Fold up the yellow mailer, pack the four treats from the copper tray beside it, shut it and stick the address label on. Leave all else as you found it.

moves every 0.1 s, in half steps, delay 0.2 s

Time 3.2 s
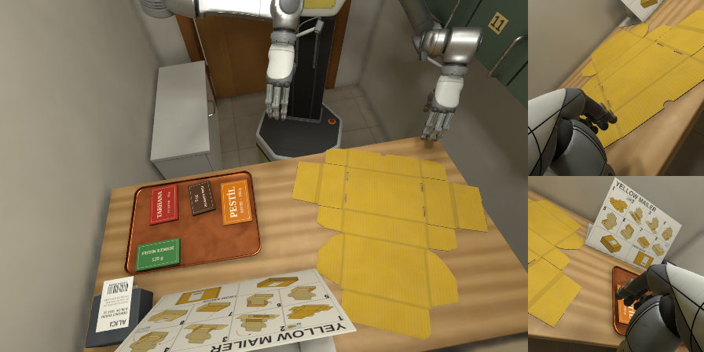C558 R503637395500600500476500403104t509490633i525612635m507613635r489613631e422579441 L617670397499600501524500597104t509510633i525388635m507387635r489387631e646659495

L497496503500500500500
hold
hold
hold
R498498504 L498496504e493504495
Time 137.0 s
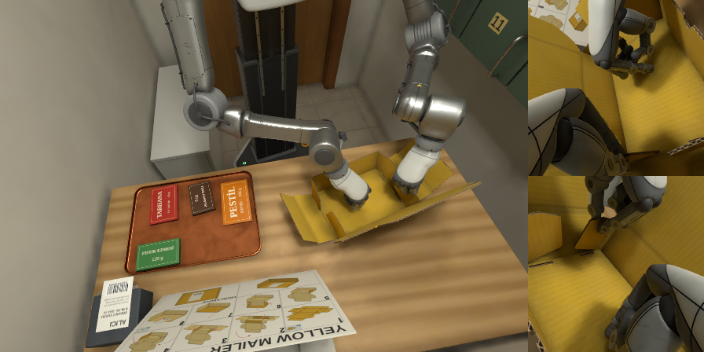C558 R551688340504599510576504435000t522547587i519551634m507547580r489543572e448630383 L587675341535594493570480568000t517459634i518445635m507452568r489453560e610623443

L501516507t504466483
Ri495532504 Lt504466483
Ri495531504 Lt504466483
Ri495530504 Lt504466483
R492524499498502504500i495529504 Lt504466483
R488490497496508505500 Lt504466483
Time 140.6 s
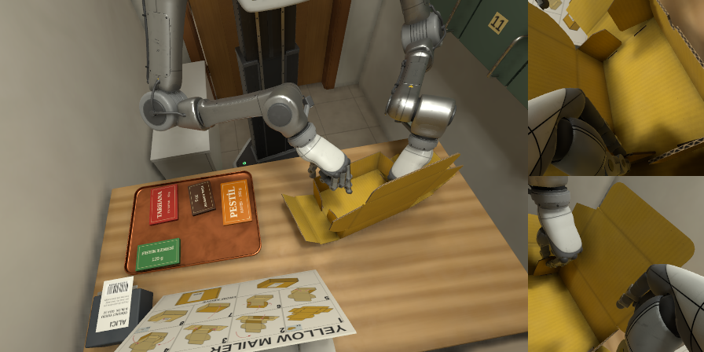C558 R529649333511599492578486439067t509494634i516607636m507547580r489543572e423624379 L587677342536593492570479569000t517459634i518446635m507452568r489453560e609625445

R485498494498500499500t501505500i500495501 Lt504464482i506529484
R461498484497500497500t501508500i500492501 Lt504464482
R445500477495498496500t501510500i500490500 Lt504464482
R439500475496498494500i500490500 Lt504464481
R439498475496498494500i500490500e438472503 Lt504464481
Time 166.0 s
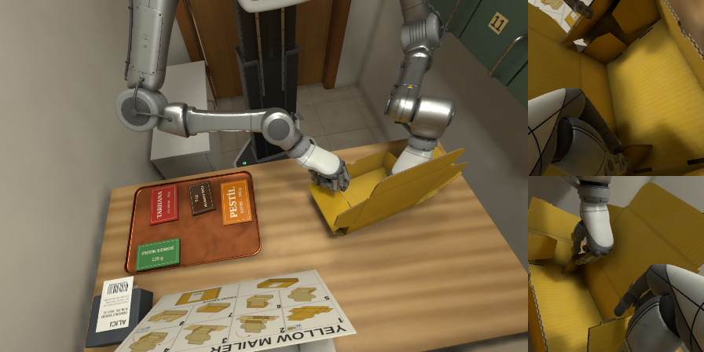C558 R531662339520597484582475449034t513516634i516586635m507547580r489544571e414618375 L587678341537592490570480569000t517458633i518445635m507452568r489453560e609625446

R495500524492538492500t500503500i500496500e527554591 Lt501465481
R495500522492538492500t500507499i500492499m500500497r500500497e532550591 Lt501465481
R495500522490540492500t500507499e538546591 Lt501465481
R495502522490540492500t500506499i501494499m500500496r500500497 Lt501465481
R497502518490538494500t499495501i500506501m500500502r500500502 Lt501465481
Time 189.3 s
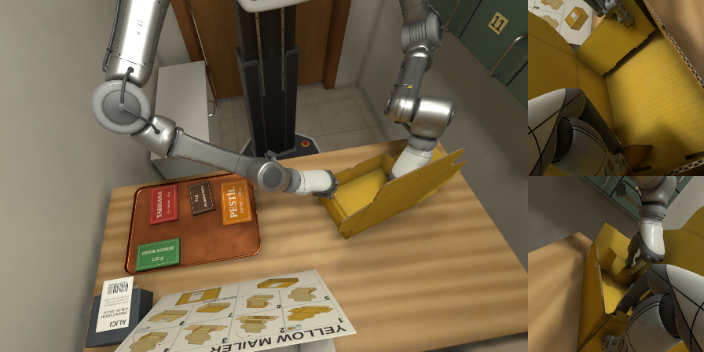C558 R529679340531595502595469508009t517538633i518574634m507550567r489547560e418594349 L587677341537592490570480569000t517458633i518445635m507452568r489453560e609625446

R496528500501502503500t500508498 Lt496465482
R496530500t500508498 Lt496465481
Rt500508498 Lt496465481
Rt500508498 Lt496465482
Rt500508498 Lt496465482
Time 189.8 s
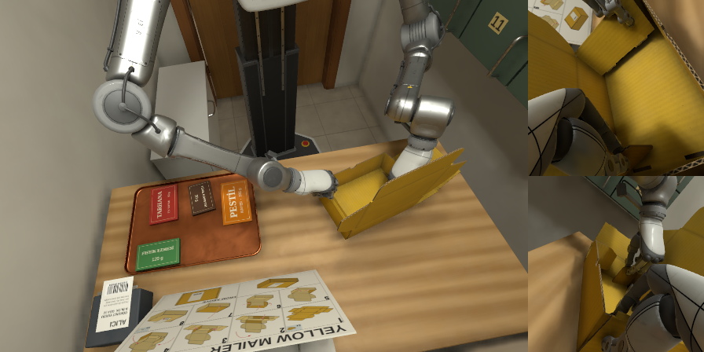C558 R530679340530595501595470508009t516537633i518573634m507551567r489547560e419594349 L587678341537592489570480569000t517458633i518445635m507452568r489453560e609625445

Rt500508498 Lt496465482
Rt500508498 Lt496465481
Rt500508498 Lt496465481
R496530500503502503500t501509497 Lt496465482
R499530502503502510500t501509497 Lt496465482
R501532503503500519500t501509497 Lt496465481
R503532503502500520500t501509498 Lt496465481
R503532503502502520500t501509498 Lt496465481
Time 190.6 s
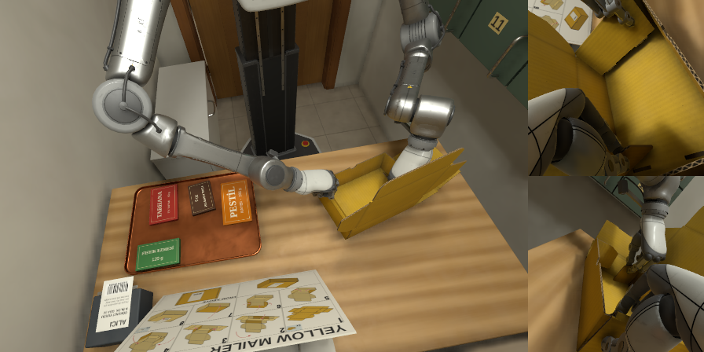C558 R530679340525597501597475508008t516536633i518572634m507550565r489547560e422590345 L587678341537592490570480569000t517458633i518445635m507452568r489453560e609625445

R503532503502502520500t501510498 Lt496465482
R501532503502502520500t501510498 Lt496465482
R501532503502502516500t501510497 Lt496465482
R499532502504500512500t501510497 Lt496465481
Rt501510497 Lt496465481
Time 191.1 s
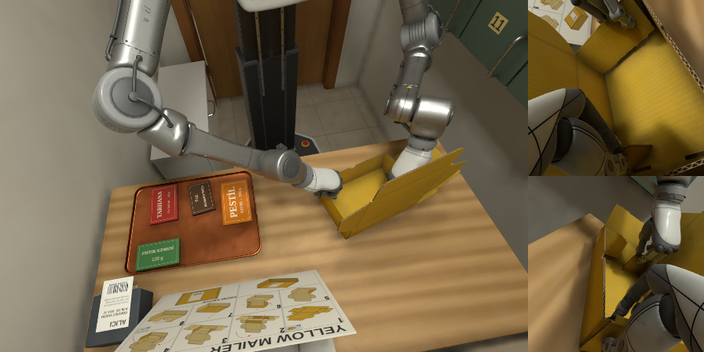C558 R530680340509600499599491508008t516536634i518570634m507549563r489547560e431581337 L587678341537592490570480569000t517458633i518445635m507452568r489453560e609625445

Rt501511497 Lt496465482
Rt501511497 Lt496465482
Rt501510497 Lt496465482
Rt501510497 Lt496465481
Rt501510497 Lt496465481
Rt501510497 Lt496465481
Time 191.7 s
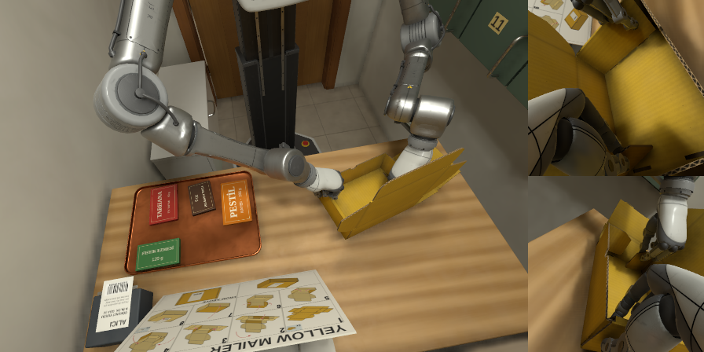C558 R530680340507600499599493508008t516535633i518570634m507549563r489547560e434579336 L587678341537592490570480569000t517458633i518445635m507452568r489453560e609625445

Rt501510497 Lt496465482
Rt501516495i500494498m500500506r500500501 Lt496465482
R497526501505502504500t503526490i502484495 Lt496465481
R497526501504502506500t503531487i502479492 Lt496465481
R497526501503502508500t504533487i503480493m500500505 Lt496465481
R497524501506502507500t504533487 Lt496465482
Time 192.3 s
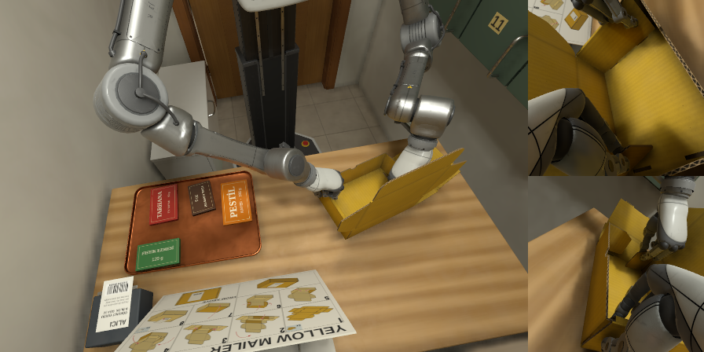C558 R530680340505600498600495508004t516537633i518565632m507549563r489547561e434578335 L587678341537592490570480569000t517458633i518445635m507452568r489453560e609625445

R497524501506502507500t504532486 Lt496465482
R497526501504502506500t504532486i502481492 Lt496465482
R497526501504502506500t504532486r500500499 Lt496465481
R497526501504502506500t504532486 Lt496465481
R496526500503502508500t504532486 Lt496465481
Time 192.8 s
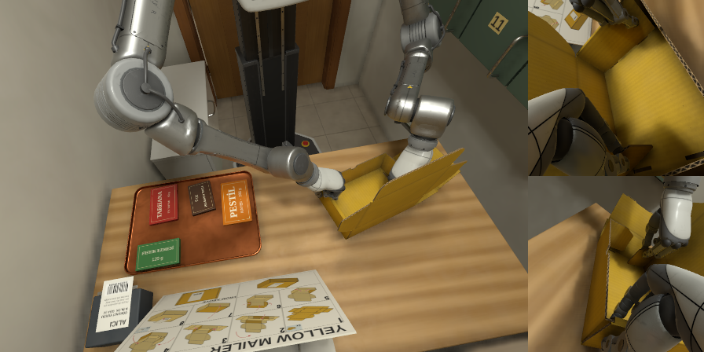C558 R530680340501600498600499508003t516537634i519565633m507549565r489547560e438575334 L587678341537592490569480569000t517458633i518445635m507452568r489453560e609625445

Rt504532486 Lt496465482
R495524502505500504500t504532486 Lt496465482
Rt504532486r500500501 Lt496465482
Rt504532486 Lt496465481
Rt504532486 Lt496465481
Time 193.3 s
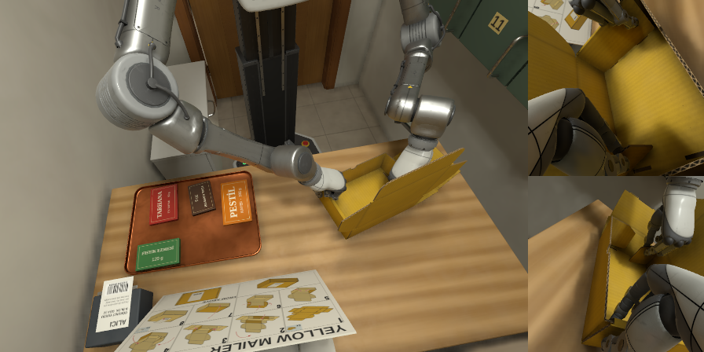C558 R530680340498600498600502508003t516537634i519565632m507549565r489547559e441573333 L587678341537592490570480569000t517458633i518445635m507452568r489453560e609625445

Rt504532486 Lt496465482
Rt504532486 Lt496465482
Rt504534484i502480491 Lt496465482
R495520502503502503500t504534484i502479491 Lt496465481
R495518502t504534484 Lt496465481
R496514500504502506500t504534484 Lt496465482
R494510500t504534484 Lt496465482
R494508500503502503500t504534484 Lt496465482
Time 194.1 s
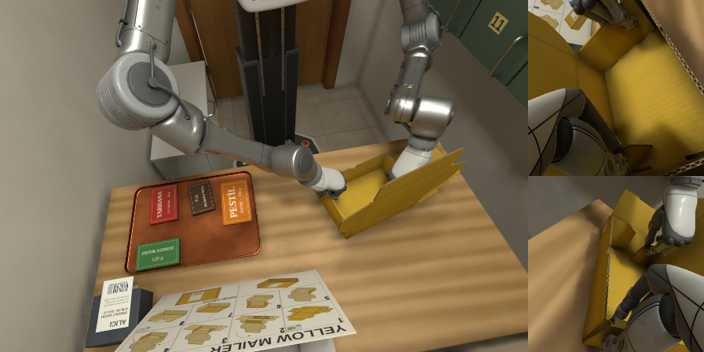C558 R530680340497600499600503508003t516538634i517565632m507549566r489547560e442572332 L587678341537592490570480569000t517458633i518445635m507452568r489453560e609625445

R494506500503502503500t504534484 Lt496465482
R496504500t504533484 Lt496465482
R496502500503502503500t504533484 Lt496465482
R496500500t504533484 Lt496465482
Rt504533484 Lt496465482
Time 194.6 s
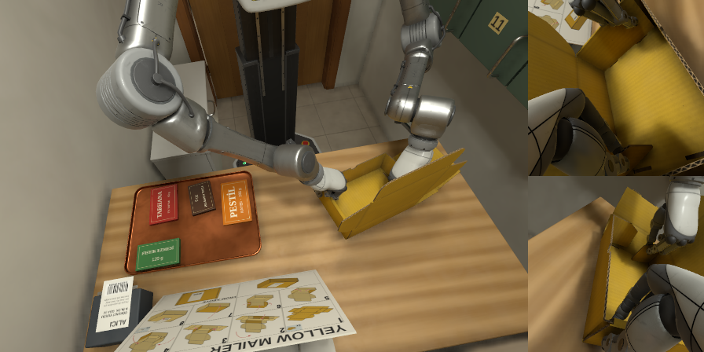C558 R530680340494600499599506508002t517539634i517564632m507549566r489547560e444570331 L587678341537593490570480569000t517458633i518445635m507452568r489453560e609625446

Rt504532484 Lt496465482
Rt504532484 Lt496465482
Rt504532484 Lt496465482
Rt504532484 Lt496465482
Rt504532484 Lt496465482
Rt504532484 Lt496465482
Rt504532484 Lt496465482
Rt504532484 Lt496465482
R499500502504502502500t504532485i504481492 Lt496465482
R501500503503502508500t503532485 Lt496465482
R501498503502502516500t503531485 Lt496465482
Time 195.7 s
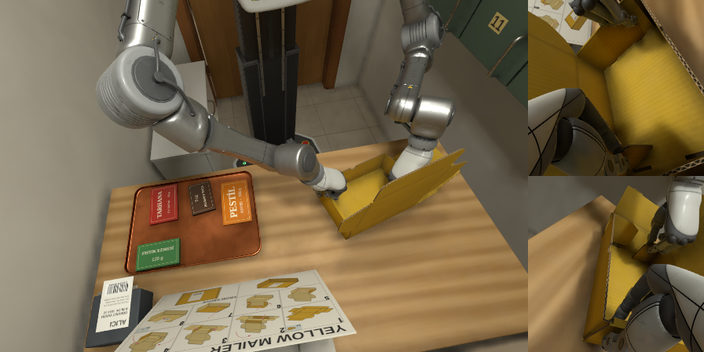C558 R530680340493600498599507508001t517539633i517563632m507549566r489547560e444569331 L587677341537593490570480569000t517458633i518445635m507452568r489453560e609625446

R503498503501502524500t503531485i501482492 Lt496465482
R506498502501502529500t504532485i501479491 Lt496465482
R507498503500502530500t504533485 Lt496465482
R506498502501502529500t504533484e627432513 Lt496465482
R504496502501500520500t505533484 Lt496465482
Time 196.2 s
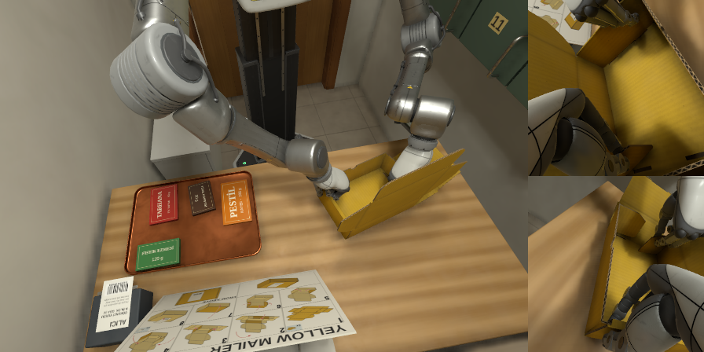C558 R529680340476597497597524507000t517542633i525560632m507549567r489547559e465556329 L587677341537592490570480569000t517458633i518445635m507452568r489453560e609625446

R502496501t505532484i494482491 Lt496465482
R499498502500500504500t506532484i494481491 Lt496465482
Lt496465482
Lt496465482
Ri504479490 Lt496465482
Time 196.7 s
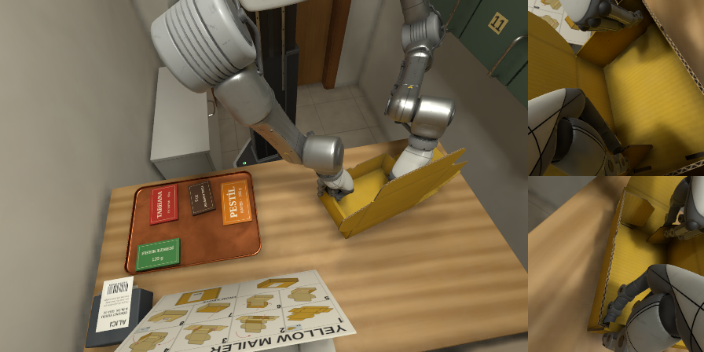C558 R530679340466594498594534507000t517542633i520562633m507549568r489547560e475550330 L587677341537592490570480569000t517458633i518445635m507452568r489453560e609624446

Lt496465482
Lt496465482
R499502502t507530486i504481492 Lt496465482
R499506502498502499500t506527488i503484493 Lt496465482
R499512502500502496500t506524490i502486495 Lt496465482
R499514502501502492500t506523491i501487495 Lt496465482
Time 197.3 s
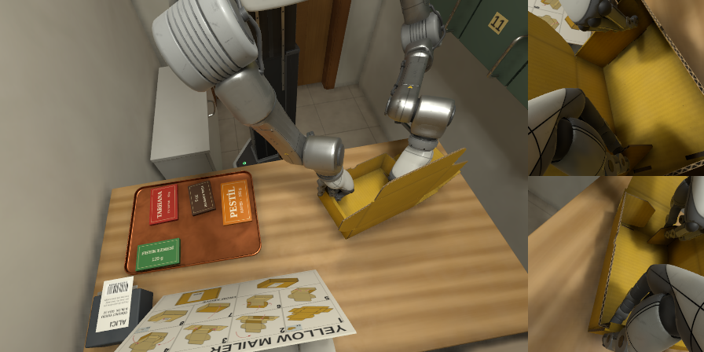C558 R530679340466594498594534508000t517542633i518564633m507549568r489547560e474551330 L587677341537593490570480569000t517458633i518445635m507452568r489453560e609624446

R497518501501502492500t506523491i501489496 Lt496465481
R496522500500502494500t502523491 Lt496465481
R494526500500502494500t502523491i501492497 Lt496465482
R493528501t503523491 Lt496465482
R491530501502502496500t503524491 Lt496465481
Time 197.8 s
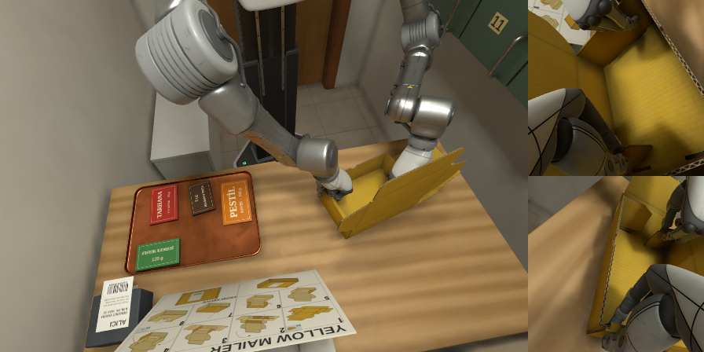C558 R530681340473596497596527508000t517540634i518560632m507549566r489547559e466557329 L587678341537592490570480569000t517458633i518445635m507452568r489453560e609624446

R491530501503502497500t503524491i501494498 Lt496465481
Rt503524491 Lt496465481
R491518501t502524491i500496499 Lt496465481
R491512501t503524491 Lt496465482
Rt503524491 Lt496465482
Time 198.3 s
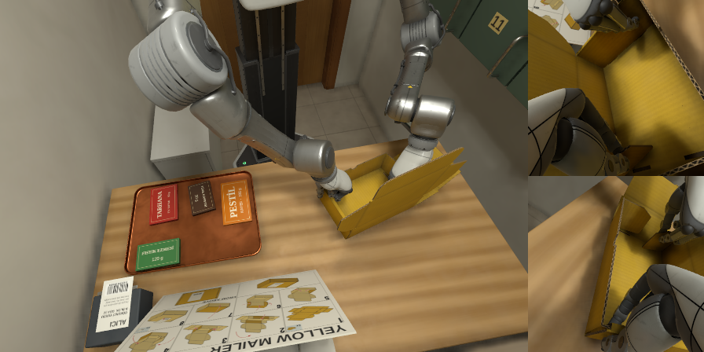C558 R531681340476597496597524508000t516538635i519558631m507549565r489547558e464559329 L587678341537592489570480569000t517458633i518445635m507452568r489453560e609624445

Rt503524491 Lt496465482
Rt503524491 Lt496465482
Rt503524491 Lt496465482
R491512501t503524491 Lt496465482
R487512501t503524491 L497502503t496465482
R481514503502504501500t503524491 L494502504t496465482
R472514504502506501500t503523491 L491502505500502500500t496465482
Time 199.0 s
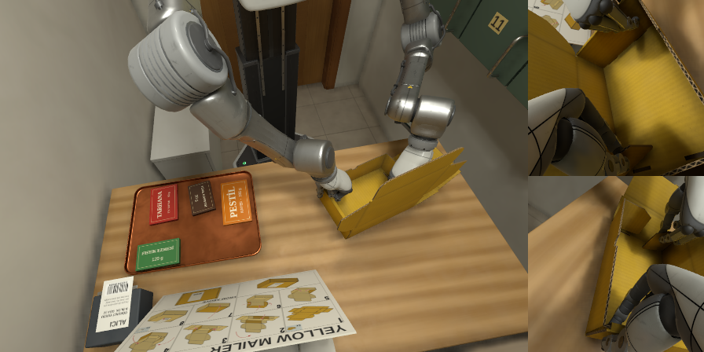C558 R530681340476597497597524508000t517539635i518559631m507549566r489547559e463558329 L587678341537593490570480569000t517458633i518445635m507452568r489453560e609624446

R465512505504506500500t503523491 L491502507501504498500t496465482
R462512504504506500500t503523491 L492502510503504499500t496465482
R465512505503506499500t503523491 L492502508t496465482
R470512505503506499500t503523491 L495502507500502500500t496465481i505529484
R477512503504506500500t503523491 L496502505t496464481
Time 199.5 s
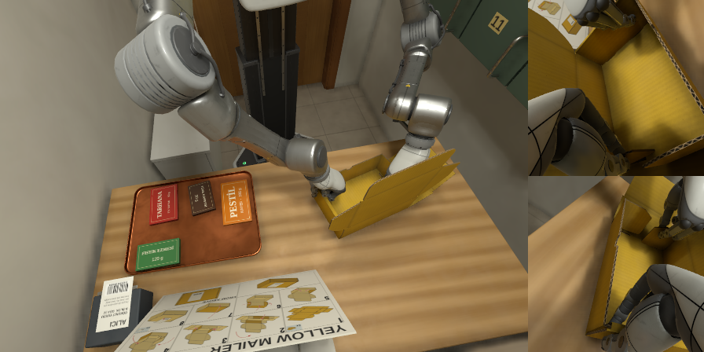C558 R525681340475597497597525506000t517539634i518560632m507549566r489547559e457559329 L585678343536593489571480567000t517459634i518446635m507452568r489453560e609625447

Rt503523491 Lt496464481
R487514501t503523491 L499502502503500499500t496464481
Rt503523491 L500502500t496464481
Rt503523491 Lt496464481
Rt503523491 L497498501500500500500t496464481
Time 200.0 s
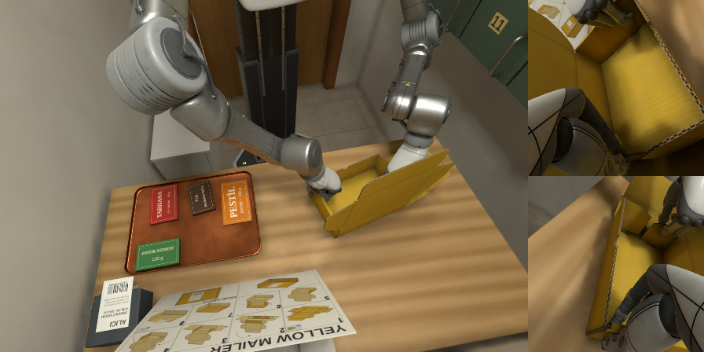C558 R523681341475597497597525505000t517539635i518560632m507549566r489547559e456559329 L585678343536593488572481566000t517459634i519446635m507452568r489453560e609624447

Rt503523491 Lt496464481
Rt503523491 Lt496464481i504528485
Rt503523491 Lt496464481
Rt503523491 L497498501500500500500t497464481
Rt503523491 Lt497464481
Rt503523491 Lt497464481
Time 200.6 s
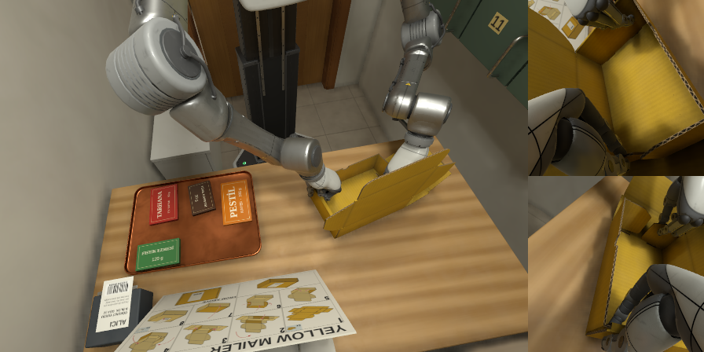C558 R523681341475597497597525505000t517539635i518560632m507549566r489547559e455559329 L585677343535593488573482566000t517459633i519445635m507452568r489453560e610624448

Rt503523491 Lt497464481
Rt503523491 Lt498469485i504525488
Rt503523491 L500502500501498498500t498486495i501511496
Rt503523491 L502504501502498496500t500501500i501500500
Rt503523491 L502504501i501499500
Rt503523491 L500502500
Rt503523491 Lt500500499i500500499
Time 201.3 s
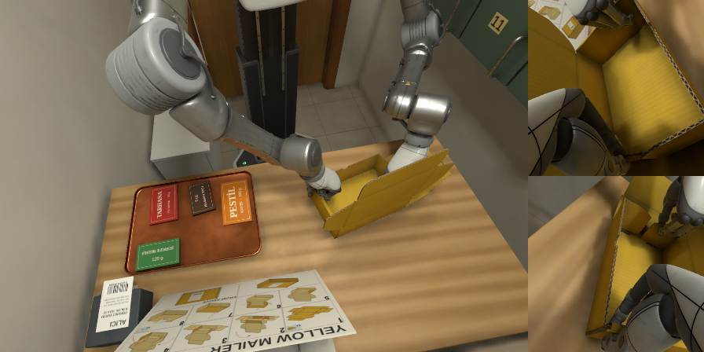C558 R523681341475597497597525505000t517539635i518560632m507549566r489547559e456559329 L585678343536593488572481566000t517461634i519444636m507452568r489453560e609624447

Rt503523491 Lt500502500i500499499
Rt503523491 Lt499506500i499493499m500501502r500501502
Rt503523491 Lt499509500i498487499m500501505r500501505
Rt503523491 Lt499508501i497485499r500501506
R492512503t502522492 Lt499504501i497491500m500501508r500501506
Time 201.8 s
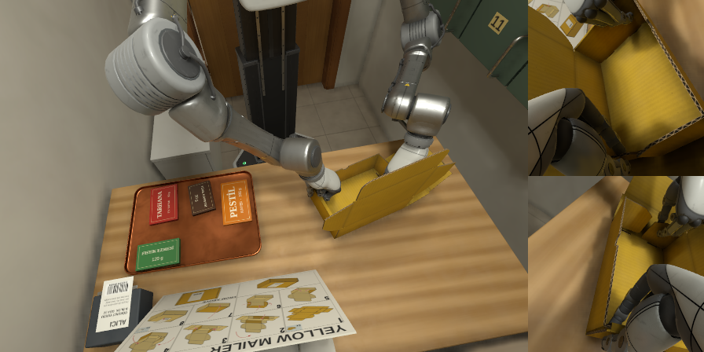C558 R523681340476597498597525505000t517539634i518560632m507549566r489547559e455560329 L585678343536593488572480566003t516464634i519438635m507452569r489454561e609625447

Rt502522492 Li499498501m500500505r501501505
Rt502522492 Lt500499500i500502501m500499504r501502504
Rt502522492 Lm500500502
Rt502522492 Lm500500502r500501502
Rt502522492 Lm500500502
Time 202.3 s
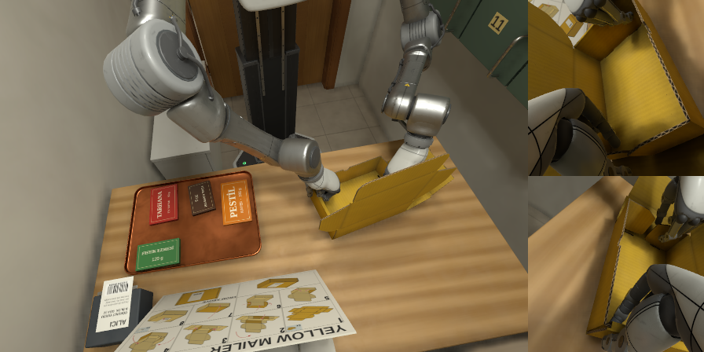C558 R523681340476597499597524504000t517539634i518560632m507549566r489547559e454560329 L585678343536592488572480567013t515469634i517428635m507453577r490457570e609625447

Rt502522492 Lm500500502
Rt502522492 L498496499
Rt502522492 L500490500502498501500
Rt502522492 L502460505505492509500
Rt502522492 L505424513509486519500
Rt502522491 L514412519506480526500
Rt502522492 L519422521501478529500
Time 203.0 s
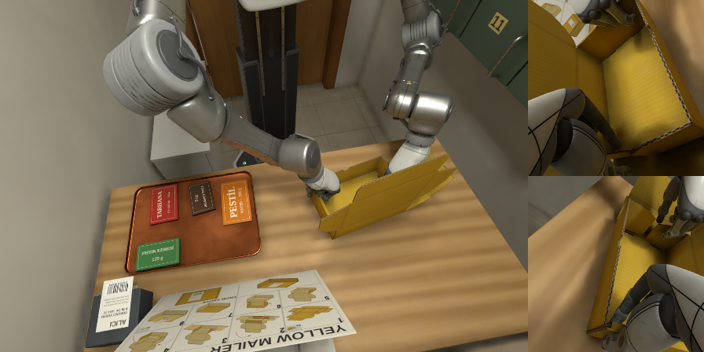C558 R523681340476597499597524504000t517540634i518560632m507549566r489547559e455560329 L585672344533594492570482569012t515469634i517429635m507453580r489457571e612623447

Rt502522492 L524436525498476527500
Rt502522492 L529446529494474526500
Rt502522491 L538458533490474524500
Rt502522491 L549470539488474523500e499504571
Rt502522492 L562482545485472520500
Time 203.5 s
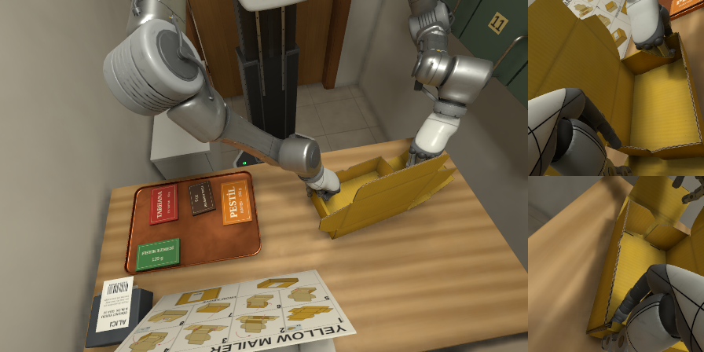C558 R523681340476597499597524504000t517540634i518560632m507549566r489547559e455560329 L590655351510599494557499582012t515469634i517429635m507453580r489457571e616622458

Rt502522492 L571490549484470517500
Rt502522492 L577500553483470515500
Rt502522492 L579510554482470512500
Rt502522491 L567536547483472510500
Rt502522491 L554564537485476509500e453516556
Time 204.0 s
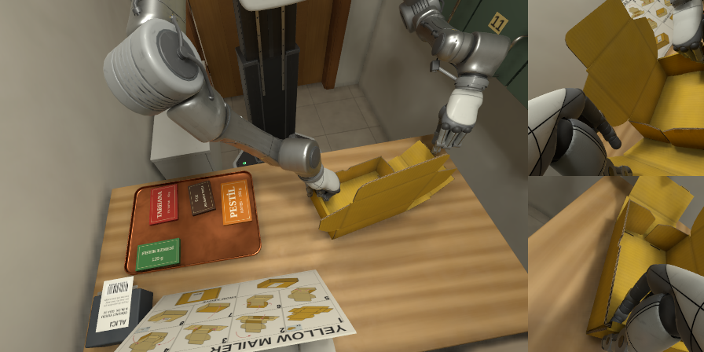C558 R523681340476597499597524504000t517539634i518560632m507549566r489547559e455560329 L608652362496598481533519592012t515469634i517429635m507453580r489457571e614622482

Rt502522492 L531588524490484504500e450522531
Rt502522492 L511598511493490501500
Rt502522492 L498572504
Rt502522492 L495532502498498499500
Rt502522492 L497506501
